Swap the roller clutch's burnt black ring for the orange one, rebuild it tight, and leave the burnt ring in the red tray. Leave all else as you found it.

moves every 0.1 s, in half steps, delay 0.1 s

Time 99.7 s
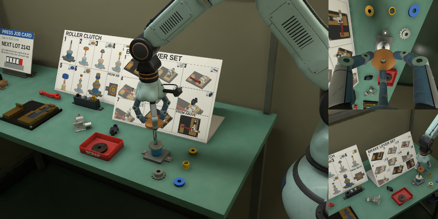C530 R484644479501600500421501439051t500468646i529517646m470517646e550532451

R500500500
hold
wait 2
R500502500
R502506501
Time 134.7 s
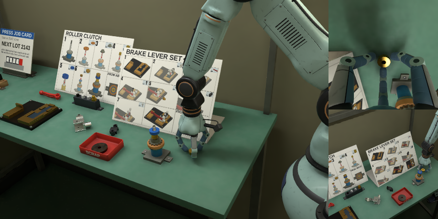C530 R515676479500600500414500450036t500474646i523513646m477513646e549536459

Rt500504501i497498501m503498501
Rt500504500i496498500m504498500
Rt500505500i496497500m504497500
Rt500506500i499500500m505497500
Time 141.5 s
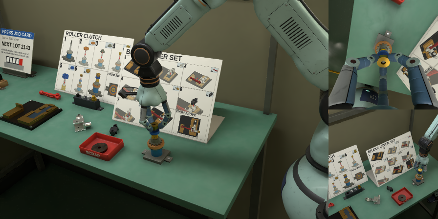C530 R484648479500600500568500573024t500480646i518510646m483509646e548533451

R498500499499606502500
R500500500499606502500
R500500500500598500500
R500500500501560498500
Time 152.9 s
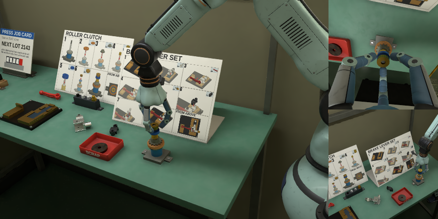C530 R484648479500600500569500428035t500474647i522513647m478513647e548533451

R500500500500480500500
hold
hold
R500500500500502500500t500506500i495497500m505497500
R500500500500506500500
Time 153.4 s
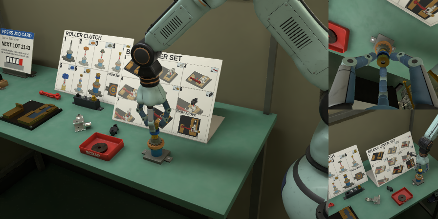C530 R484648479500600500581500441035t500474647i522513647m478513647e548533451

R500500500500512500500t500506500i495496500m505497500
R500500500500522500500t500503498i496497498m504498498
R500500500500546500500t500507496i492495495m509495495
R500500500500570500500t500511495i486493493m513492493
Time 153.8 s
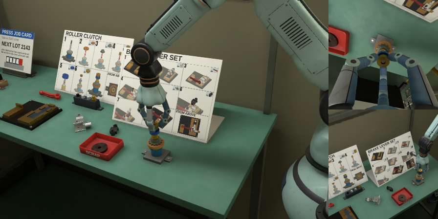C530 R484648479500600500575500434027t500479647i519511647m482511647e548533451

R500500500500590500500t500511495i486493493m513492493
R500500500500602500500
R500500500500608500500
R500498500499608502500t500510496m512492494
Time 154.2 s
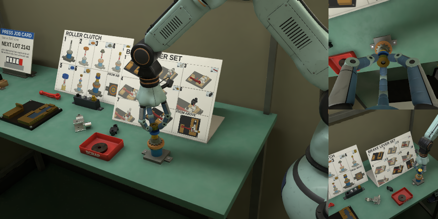C530 R484648479500600500520500402024t500480646i517510646m483510646e548533451

R500498500499610502500
R500500500498610499500
R500500500498610499500
R500498500500610500500
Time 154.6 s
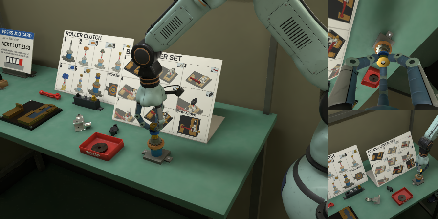C530 R484648479500600500441500419024t500480646i517510646m483510646e548533451

R500498500500610500500
R500500500500608500500
R500500500499610502500
R500498500499608502500
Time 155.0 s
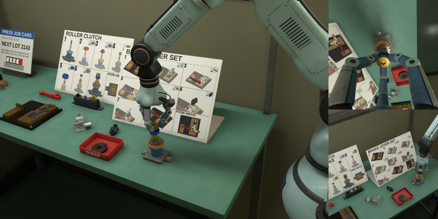C530 R484648479500600500400500490024t500480646i517510646m483510646e548533451

R500498500500608500500
R500500500500610500500
R500500500499610502500
R500498500499610502500
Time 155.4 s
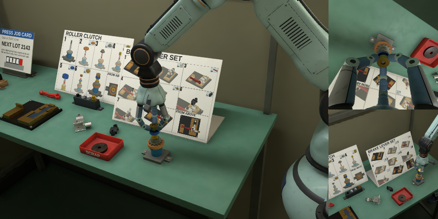C530 R484648479500600500425500567024t500480646i517510646m483510646e548533451

R500498500498608499500m512491494
R500500500500608500500
R500500500500612500500
R500498500499610502500
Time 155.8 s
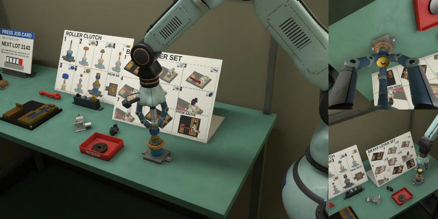C530 R484648479500600500499500600024t500480646i517510646m482510646e548533451

R500500500499610502500
R500500500500610500500
R500498500500610500500
R500500500500608500500
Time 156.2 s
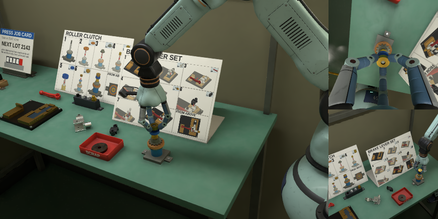C530 R484648479500600500574500567024t500480646i517511646m482510646e548533452

R500500500500608500500
R500498500500604500500
R500498500500566500500
hold
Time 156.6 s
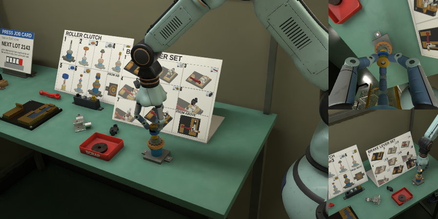C530 R484648479500600500600500493024t500480646i517511646m482510646e548533451

hold
hold
hold
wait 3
R500498500500496500500t500505498i494496497m507496497
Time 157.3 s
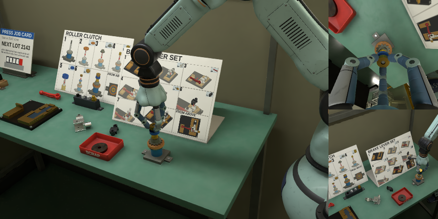C530 R484648479500600500599500484024t500480646i517511646m482510646e548533451

R500498500500488500500t500499500i499500500m501500500
R500498500500462500500t500498500i502501500m498501500
R500498500500432500500t500496500i504502500m497502500
R500500500500414500500
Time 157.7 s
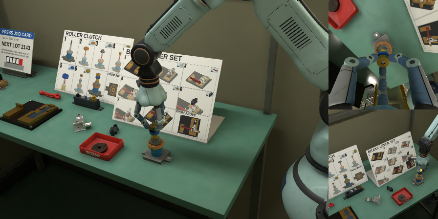C530 R484648479500600500600500498027t500478646i517512647m481510647e548533451

R500500500500404500500
R500500500500398500500i502500500m498501500
R500500500500396500500t500499500m499501500
R500500500500398500500m499501500
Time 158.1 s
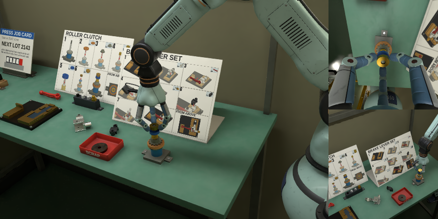C530 R484648479500600500577500564033t500475646i521513646m478511647e548533451

R500500500500398500500i501500500m500501500
R500500500500396500500
R500500500500398500500
R500500500500398500500
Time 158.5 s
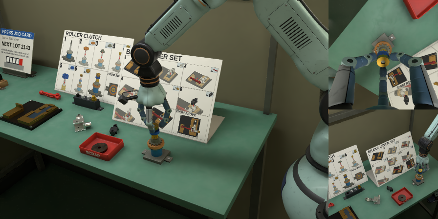C530 R484648479500600500509500600035t500474646i522513646m478513647e548533451

R500500500500398500500
R500500500500398500500
R500500500501400498500
R500500500501398498500
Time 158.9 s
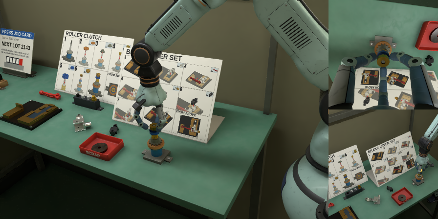C530 R484648479500600499436500577035t500474646i522513646m478513647e548533451

R500500500500398500500
R500500500500398500500
R500500500500398500500
R500500500500398500500
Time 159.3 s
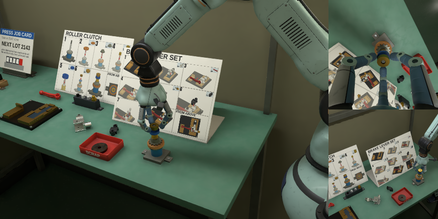C530 R484648479500600500400500500035t500474646i522513646m478513647e548533451

R500500500500398500500
R500500500500398500500
R500500500502398501500
R500500500502398501500
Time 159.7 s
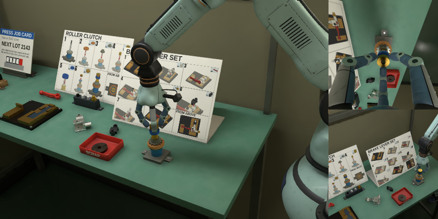C530 R484648479500600499422500437035t500474646i522513646m478513647e548533452

R500500500501396498500
R500500500501398498500
R500500500500398500500
R500500500500398500500
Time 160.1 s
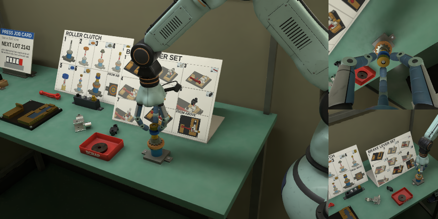C530 R484648479500600500499500400035t500474646i522513646m478513647e548533451

R500500500500396500500
R500500500500398500500
R500500500500404500500
R500500500502440501500
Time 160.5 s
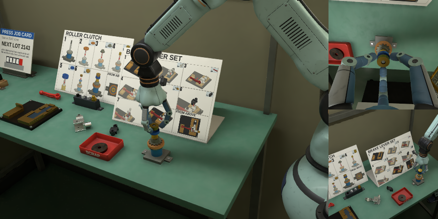C530 R484648479500600500562500422035t500474646i522513646m478513647e548533451

hold
R500500500500498500500
hold
Rt500504500i496498500m505497500
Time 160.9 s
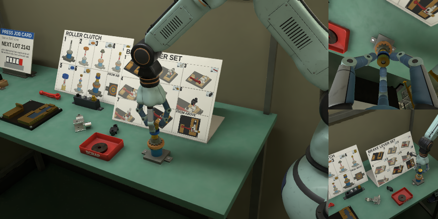C530 R484648479500600500581500441035t500474646i522513646m478513647e548533451

R500500500500502500500
R501500498500504500500t500504500i496498500
R500500500500512500500t500504500i496498500m501500500
R500500500500522500500t500502499i497498499m505498498
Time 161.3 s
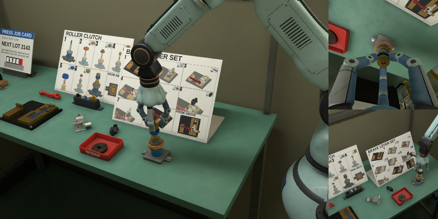C530 R484648479500600500580500440028t500478646i519511647m481511647e548533451

R500500500500544500500t500505497i493496496m509495495
R500500500500570500500t500506497i491495495m510493495
R500500500500590500500
R500500500499602502500t500506498i490496496
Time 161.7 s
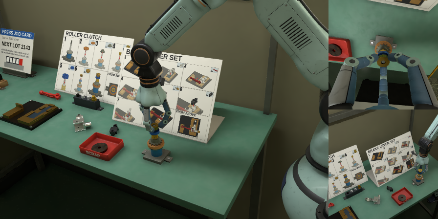C530 R484648479500600500548500412025t500479646i518510646m483511646e548533451

R500500500499608502500t500508497i489496495m511493495
R502498501500610500500t500509496i488495494m512492494
R500500500498610499500i488494494
R500500500499610502500m513491493
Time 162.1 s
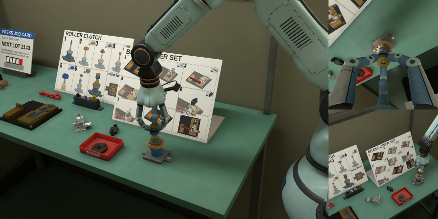C530 R484648479500600500478500402024t500480646i518510646m483510646e548533451

R500498500500610500500
R500498500500608500500
R500500500499608502500
R500498500499610502500
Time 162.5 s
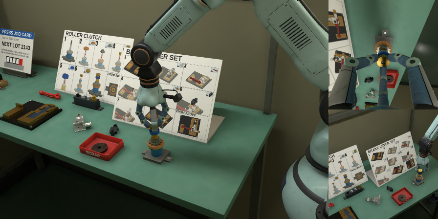C530 R484648479500600501413500450024t500480646i518510646m483510646e548533451

R500498500498608499500
R500500500498610499500
R500500500499608502500
R500498500499608502500
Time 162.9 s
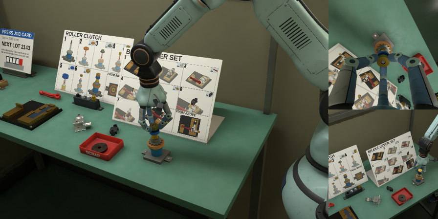C530 R484648479500600500405500531024t500480646i518510646m483510646e548533451

R500498500500610500500
R500500500500610500500
R500498500499608502500i488495495m512492494
R500498500499612502500
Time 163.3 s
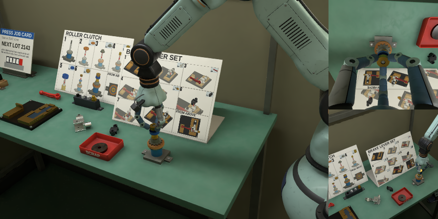C530 R484648479500600500458500591024t500480646i518510646m483510646e548533451

R500500500500610500500
R500500500500610500500
R500498500500608500500
R500498500500610500500
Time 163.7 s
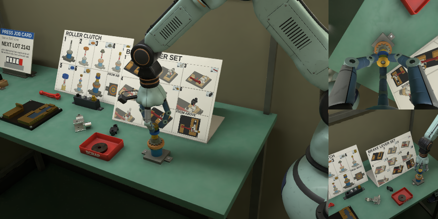C530 R484648479500600500539500592024t500480646i517510646m483510646e548533451

R500500500500608500500
R500500500499610502500
R500498500499610502500
R500498500500602500500
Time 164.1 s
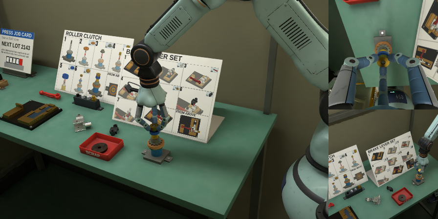C530 R484648479500600500595500532024t500480645i517510646m483510646e548533452

R500500500500564500500
hold
hold
hold
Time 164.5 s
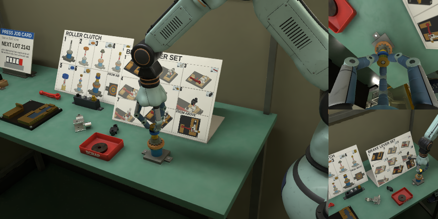C530 R484648479499600500599501484024t500480645i517510646m483510646e548533452

R500498500501496498500t500504498i494497497m506496497
R500498500500488500500t500499500i499500500m501500500
R500500500500460500500t500498500i502501500m498501500
R500500500500432500500t500497500i503501500m497502500
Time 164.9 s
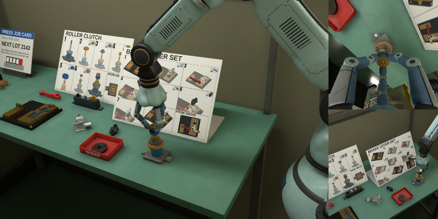C530 R484648479500600500600500493026t500478646i518511646m481510647e548533451

R500502500500414500500
R500502500502404501500m499501500
R500500500502400501500i501501500m498501500
R500500500500396500500t500499500i502501500m499501500
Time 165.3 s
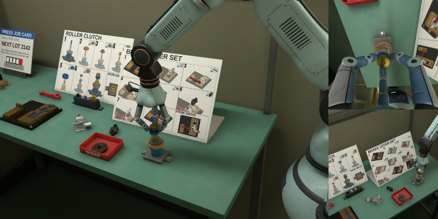C530 R484649479500600500588500548031t500476646i520512646m479511646e548533451

R500500500501396498500t500499501
R500500500501396498500t500498501m499501500
R500500500500396500500i501500501
R500500500500396500500
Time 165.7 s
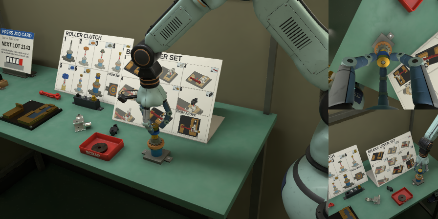C530 R484648479500600500528500596034t500475646i522513646m478512646e548533451

R500500500500398500500
R500500500500398500500
R500500500500396500500
R500500500500398500500
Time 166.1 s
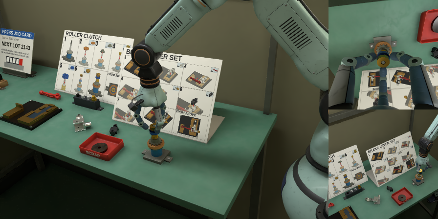C530 R484648479499600500451500587036t500474647i523513647m477513647e548533451

R500500500501398498500
R500500500501396498500
R500500500500396500500
R500500500500398500500
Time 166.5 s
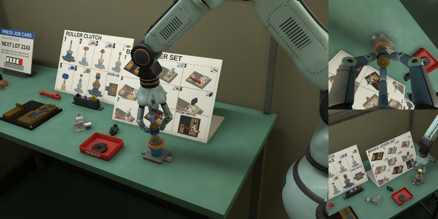C530 R484648479500600500404500527036t500474647i523513647m477513647e548533452

R500500500502398501500
R500500500502398501500
R500500500500396500500
R500500500501396498500
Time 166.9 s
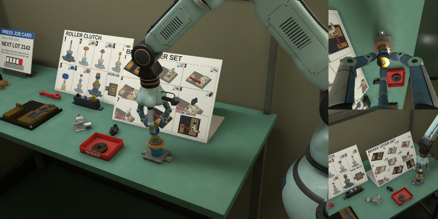C530 R484648479499600500413499452036t500474647i523513647m477513647e548533451

R500500500501396498500
R500500500500404500500
R500500500500442500500
R500500500500480500500
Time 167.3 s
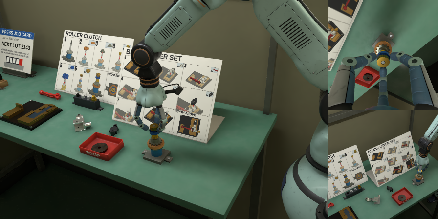C530 R484648479500600499471499404036t500474647i523513647m477513647e548534452

hold
hold
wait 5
R500502500t500505500i495497500m504498500
hold
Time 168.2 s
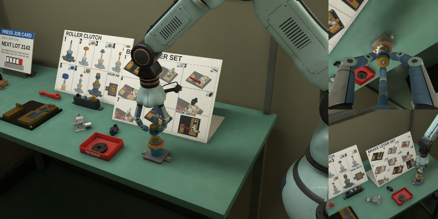C530 R484648479500600499480499402036t500474647i523513647m477513647e548534452

R500502500500502500500t500505500i495497500m504498500
R500502500500506500500t500502500i498499499
R500500500500512500500t500503498i495497497m504498498
R500500500500522500500t500506497i491495495m508495496
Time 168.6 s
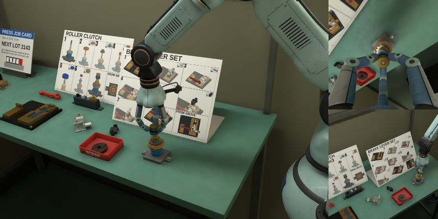C530 R484649479500600499478499403027t500478647i519510647m481511647e548534452

R500500500500546500500t500507496i489495495m509494495
R500500500500568500500t500507497
R500500500500586500500
R500500500500596500500
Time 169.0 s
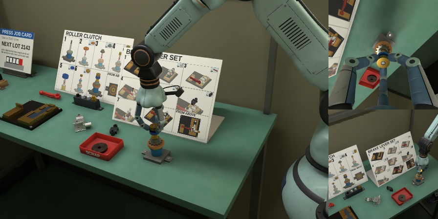C530 R484649479500600500447500415025t500479646i518510646m482510646e548534452

R500500500500600500500t500508497i489494495m510494496
R500498500500600500500t500509497i487493494m511493495
R500498500500600500500t500509496
R500500500500602500500m512493494
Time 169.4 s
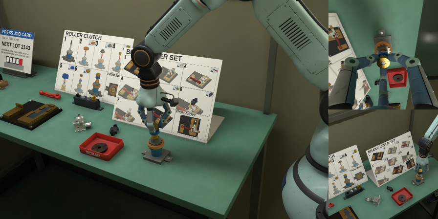C530 R484649479500600500404500473025t500480646i518510646m482510646e548534452

R500500500499600502500
R500500500499600502500
R500500500500602500500
R500500500498602499500
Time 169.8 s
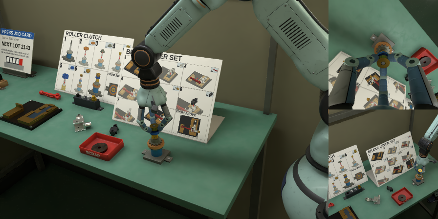C530 R484649479500600500412500547024t500480646i517510646m482510646e548534452

R500500500498598499500
R500500500500600500500
R500500500500600500500t500506498i490496496m507494497
R500498500500594500500i490497496m506493497
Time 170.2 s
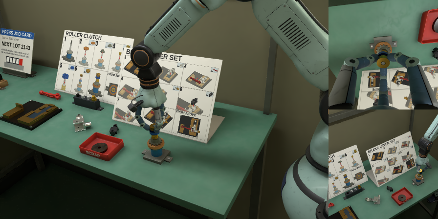C530 R484649479500600500469500595025t500480646i518509646m483511646e548534452

R500500500500558500500i489499496
Rm505491496
hold
Rt500507497i486499495m507489495
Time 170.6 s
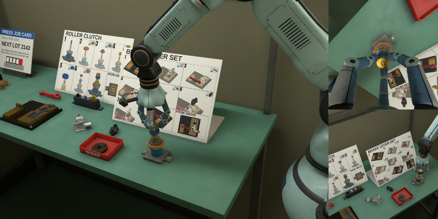C530 R484649479500600500514500599025t500480646i519507646m483512646e548534452

Rt500511495i481497492m512486492
Rt500521489i471490482m523481483
R500500500500502500500t500527484i464485474m531477475
R500498500500506500500t500527484m531477474
